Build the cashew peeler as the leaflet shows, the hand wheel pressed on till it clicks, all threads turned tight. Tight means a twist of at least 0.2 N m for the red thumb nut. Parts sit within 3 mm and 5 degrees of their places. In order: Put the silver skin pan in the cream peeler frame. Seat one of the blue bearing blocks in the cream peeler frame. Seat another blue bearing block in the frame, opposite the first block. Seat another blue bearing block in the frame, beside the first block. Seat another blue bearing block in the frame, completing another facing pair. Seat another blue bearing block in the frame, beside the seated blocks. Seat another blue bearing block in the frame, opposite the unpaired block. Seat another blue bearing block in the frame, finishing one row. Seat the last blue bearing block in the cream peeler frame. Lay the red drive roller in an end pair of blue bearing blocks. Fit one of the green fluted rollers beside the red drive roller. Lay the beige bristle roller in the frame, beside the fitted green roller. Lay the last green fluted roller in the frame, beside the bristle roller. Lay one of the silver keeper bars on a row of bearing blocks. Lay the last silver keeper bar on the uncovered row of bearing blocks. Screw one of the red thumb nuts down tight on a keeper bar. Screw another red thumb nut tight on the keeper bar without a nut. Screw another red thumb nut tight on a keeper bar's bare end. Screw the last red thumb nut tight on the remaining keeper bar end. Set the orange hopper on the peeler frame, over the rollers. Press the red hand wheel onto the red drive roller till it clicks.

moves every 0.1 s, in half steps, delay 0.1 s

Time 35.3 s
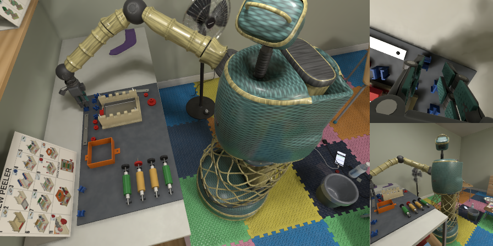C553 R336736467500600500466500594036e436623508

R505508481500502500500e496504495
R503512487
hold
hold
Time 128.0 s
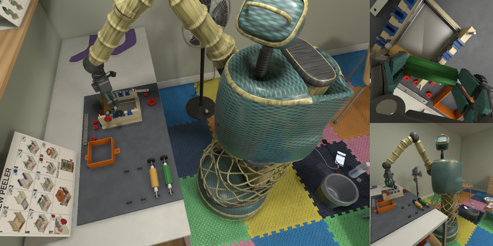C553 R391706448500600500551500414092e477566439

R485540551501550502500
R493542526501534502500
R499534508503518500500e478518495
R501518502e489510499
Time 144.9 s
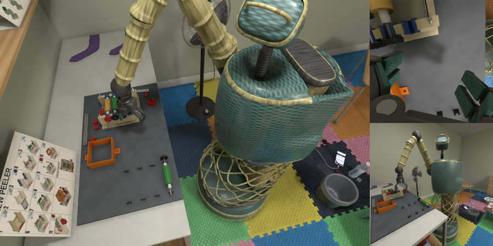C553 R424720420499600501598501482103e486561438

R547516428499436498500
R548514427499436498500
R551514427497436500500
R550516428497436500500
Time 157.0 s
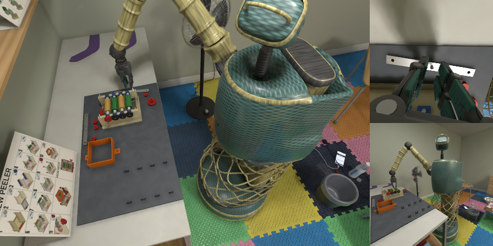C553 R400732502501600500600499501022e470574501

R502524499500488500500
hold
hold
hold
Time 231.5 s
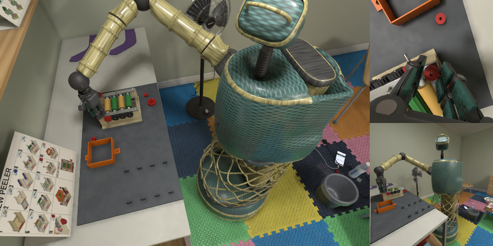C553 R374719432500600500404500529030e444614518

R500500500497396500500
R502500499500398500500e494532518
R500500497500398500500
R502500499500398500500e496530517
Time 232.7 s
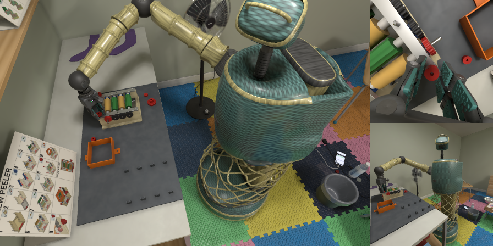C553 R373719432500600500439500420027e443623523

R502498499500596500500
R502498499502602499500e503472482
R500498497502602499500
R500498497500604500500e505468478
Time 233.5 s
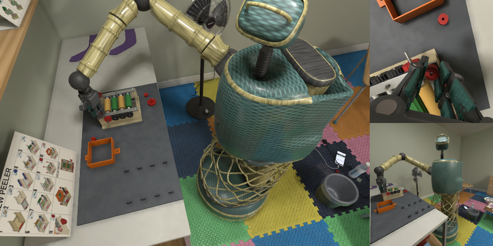C553 R374719432500600500420500560022e445609514

R499498498500606500500e509460464
R499498498503608500500e510460461
R499498498503610500500
R499498498500612500500e512454449
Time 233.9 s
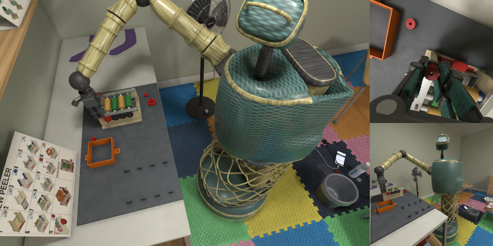C553 R374719432500600500479500598022e447602508

R499498498503616500500e513454443
R499498498503618500500
R499498498502618499500e515454430
R500498500502618499500
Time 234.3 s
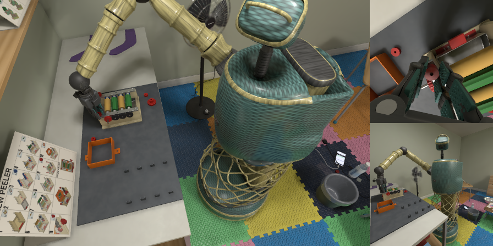C553 R374719432500600499562501579022e450592496

R500498500503616500500e516460419
R500498500504616499500
R500498500503618497500e516468412
R500496500503596497500
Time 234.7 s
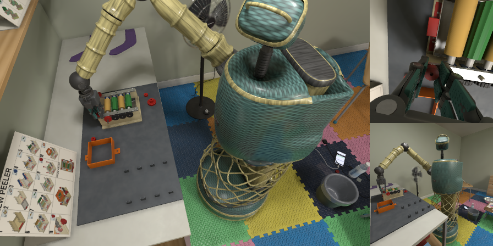C553 R374719432499600499600501501022e453584479

R501496502502548499500
hold
R501496502
hold
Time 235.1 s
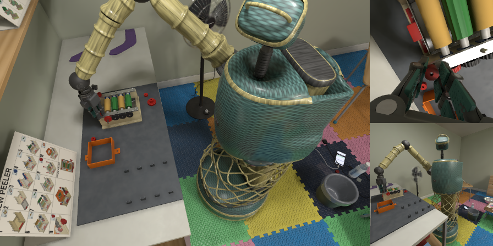C553 R374719432500600500591500458022e455581469

R500496500502476499510
R502496499502430499507e489518553
R502498499500394500500
R500502503500382500500e482536585
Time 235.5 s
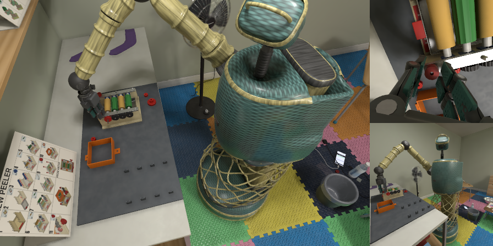C553 R374719431500600500600500492033e453584479

R500502500500382500500
R500500497497384500500
R502500499499384498500e483546574
R500500500500382500500
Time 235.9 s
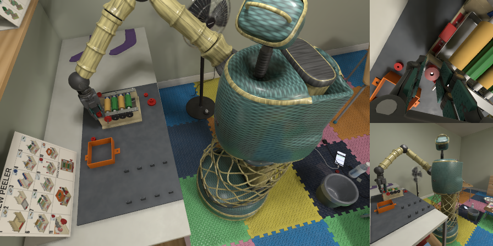C553 R374719431500600500576500565030e450590492

R500500500498384501500e487546563
R502500499498386501500
R502500499500388500500e488546549
R500500500500392500500
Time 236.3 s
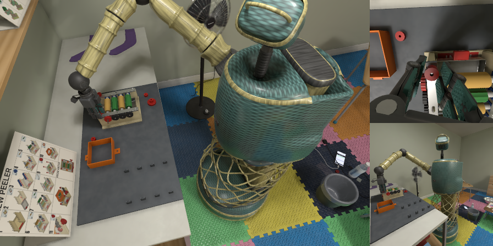C553 R374719432500600500497500600030e447600505

R500500500499394498500e490542539
R500498500499394498500
R500500500498394501500e491540533
R502500499498394501500
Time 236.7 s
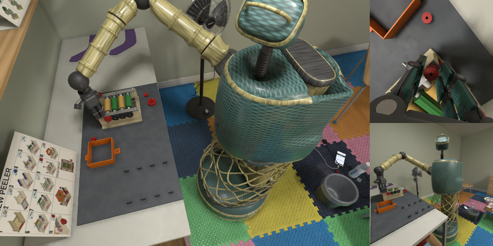C553 R373719432500600500418500558030e445611516

R502502499500394500500e493536526
R500500500500394500500
R500500500500396500500e495532522
R502498499498398501500
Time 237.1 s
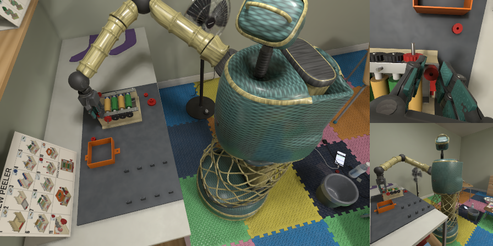C553 R373719432500600500402500481030e443619521

R502500499497398500500e497528518
R500500500500408500500
R500502500500446500500
hold
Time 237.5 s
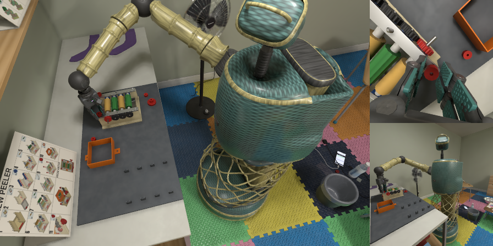C553 R374719432500600500434500425030e443623523

R502498499
hold
R500500500500510500470e498504501
R500500500500548500500e500494497
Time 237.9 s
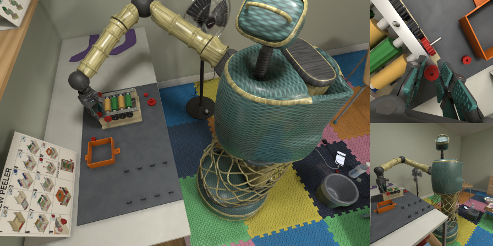C553 R374719432500600500440500420030e443623523

R502500499500584500500
R502498499503600500500e504474483
R500498497502602499500
R500498497502602499500
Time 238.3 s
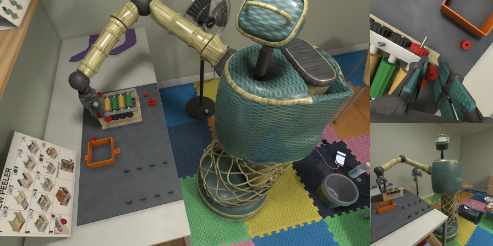C553 R374719432500600500407500463023e443620521

R500498497502606499500e505466478
R500498497502606499500
R500498497502606499500e506466472
R499498498502608499500
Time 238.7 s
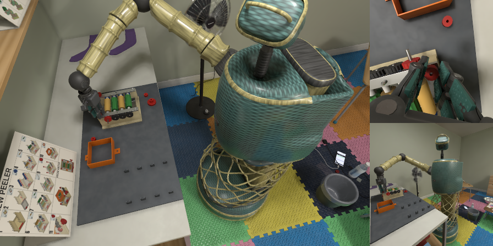C553 R374719432500600500408500540022e444612517

R499498498502608499500e508462465
R500498497502606499500
R500498497502608499500e508460460
R500498497502610499500
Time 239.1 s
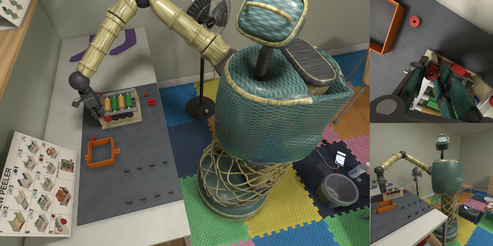C553 R374719432500600500467500594022e446604509

R500498497502612499500e511456450
R500498497502612499500
R500498497502614499500e513456437
R500498497503616500500e514458432
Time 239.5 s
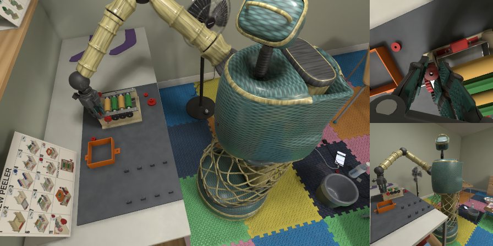C553 R374719432500600499549501587022e449595499

R499498498503616497500
R499498498503616497500e515460418
R500498497504618499500
R500496497503616497500e517468411
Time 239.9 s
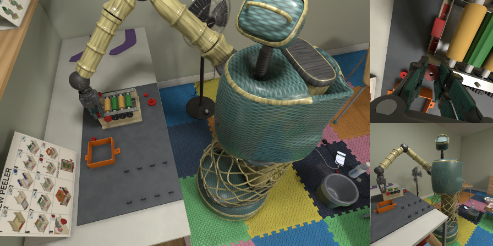C553 R374719432500600499599500517022e452586484

R500496497503582497500
R499496498502534499500
hold
hold
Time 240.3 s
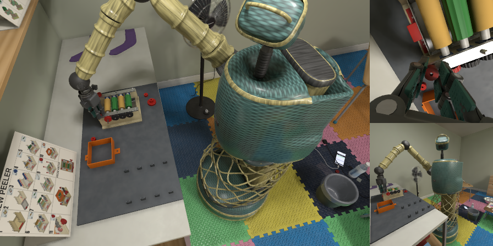C553 R374719432500600500591500458022e455581471

R500496497500448500510e490512542
R500496497500398500507
R500496500499382498500e483534586
R500500500499380498500e481542588
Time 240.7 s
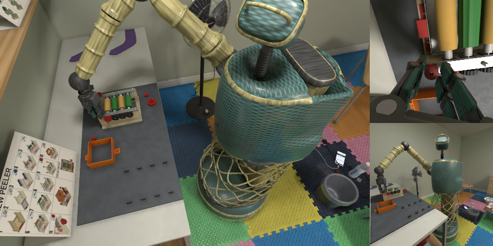C553 R374719431500600500600500493030e453583478

R500502500498382501500e482544582
R500502500498384501500
R502500499500386500500e485546567
R502498499500386500500
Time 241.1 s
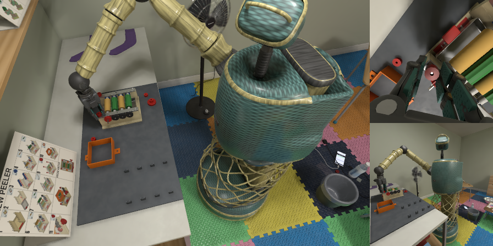C553 R374719431500600500558500581029e449595499

R500500500500388500500e487546557
R500500500499390498500
R500500500499390498500
R502500499498392501500e492542540
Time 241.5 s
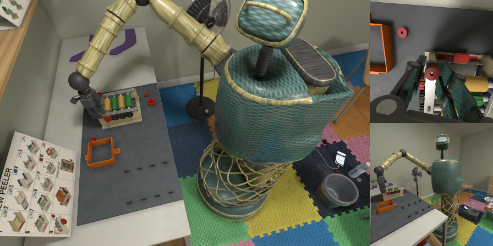C553 R373719432500600500477500597029e446604509

R502500499498394501500
R500500500500394500500e491540533
R499500498500392500500
R500502500498394501500e494536528
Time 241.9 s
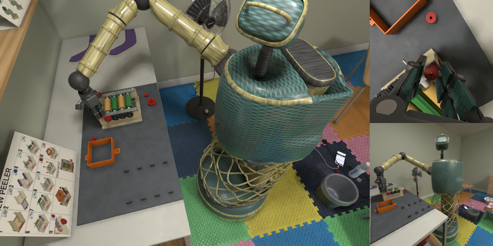C553 R374719432500600500419500558029e445611515

R502500499498394501500
R502500499500396500500e495534522
R500498500500398500500
R500500500499398498500
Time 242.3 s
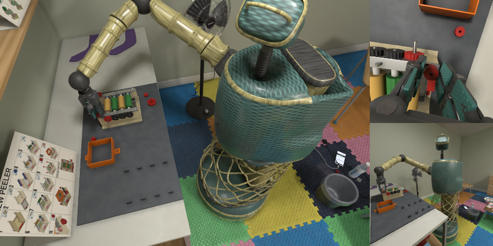C553 R374719432500600500402500481029e443618520

R500498500500398500500e496528517
R502500499500426500500
R502500499500468500500
hold
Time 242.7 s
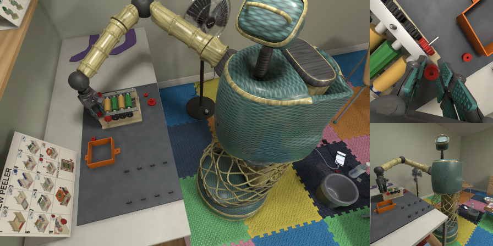C553 R374719432500600501437500422029e442624524

hold
R500500500500508500470
R500500500500542500500
R500500500500582500500e502482490
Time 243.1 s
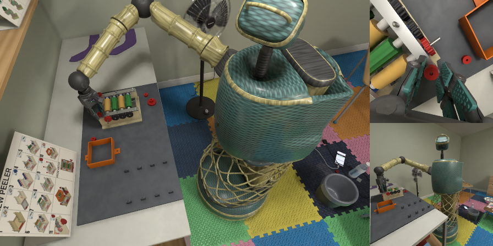C553 R374719432500600500438500422026e442624524

R500500500500600500500
R500500500500602500500e504472483
R500500497502602499500e505472481
R500500497502604499500
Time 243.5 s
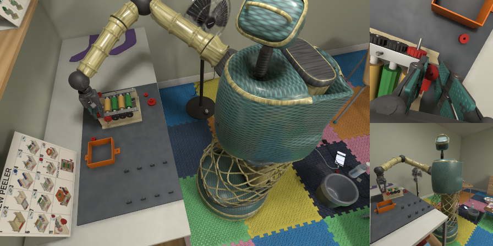C553 R374719432500600500401500489022e444617520

R500500497502606499500e505466475
R500500497502608499500e509444454
R500500497502608499500
R500500497502608499500
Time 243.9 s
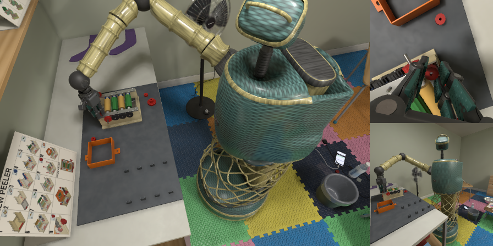C553 R374719432500600499424500565022e446606512

R500500497502610499500
R499500498502612499500e510454446
R500498497502612499500
R500498497502614499500e510458440
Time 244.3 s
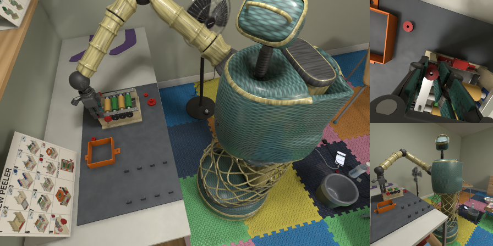C553 R374719432499600499487501599022e448598504

R500498497503616497500
R500498497502616499500e513460427
R500498497502618499500
R500498497503618497500e515464418
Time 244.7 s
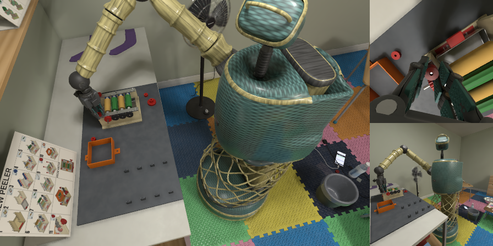C553 R374719432500600499568501573022e451589490

R500498497503616497500
R500498497503616497500e516470412
R500498497503614497500
R500498497502578499500
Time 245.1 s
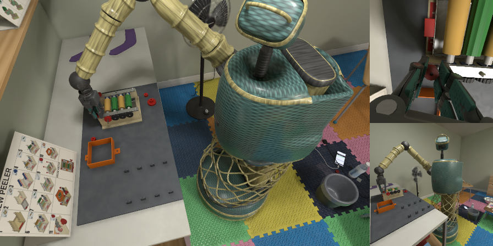C553 R374719432500600499600500492022e455581472

R500498497502530499500
hold
hold
R500498497500448500510e491510543
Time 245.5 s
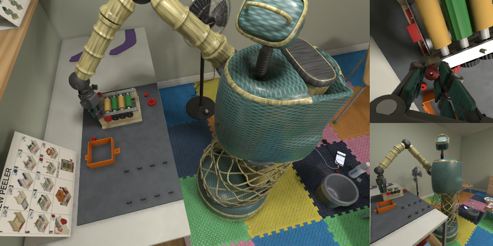C553 R374719432500600500591500458022e456580464

R500498497500398500508
R500498500500382500500e483528589
R501500502500382500500
R500500500500382500500e482538585
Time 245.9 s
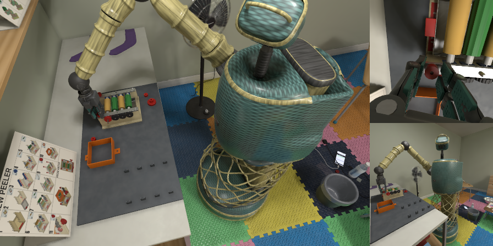C553 R374719431500600500599500516030e454583476

R500500500499382498500
R500500500497382500500
R500502500498384501500e485544570
R502500499500386500500
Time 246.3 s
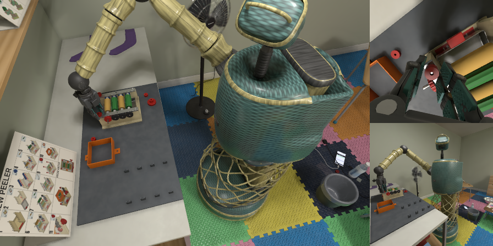C553 R374719432500600500538500593030e449594497

R502500499500388500500e486548558
R500500500498388501500
R500502500497388500500
R500500500500390500500e489544540
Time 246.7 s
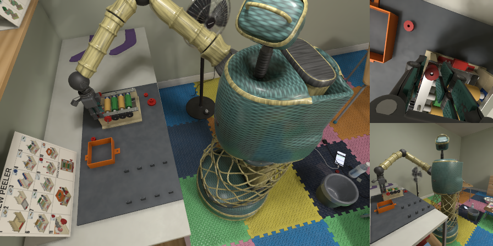C553 R374719432500600500464500593030e447601507

R502500499500394500500
R502500499500394500500e491540533
R500498500498394501500
R500500500499394498500
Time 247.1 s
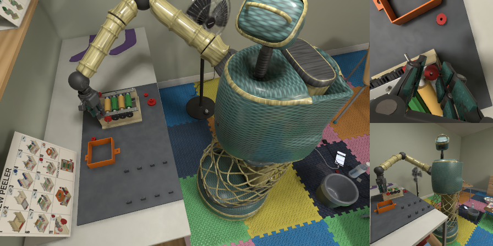C553 R374719432500600500404500527030e445612517

R500500497500394500500e492536525
R500500497498394501500
R501500502498396501500
R501500502500402500500e496530517
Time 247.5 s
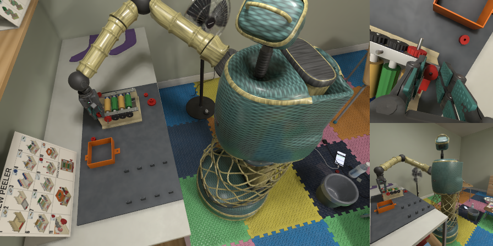C553 R373719431500600500410500457030e443618520

R502500499500436500500
hold
hold
R502498499500500500500
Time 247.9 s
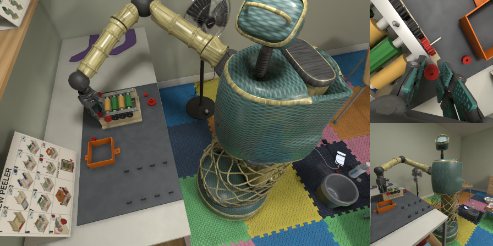C553 R374719432500600500440500420030e443622523

hold
R499500498500506500470
R500500500500540500500
R502498499500582500500e503478487
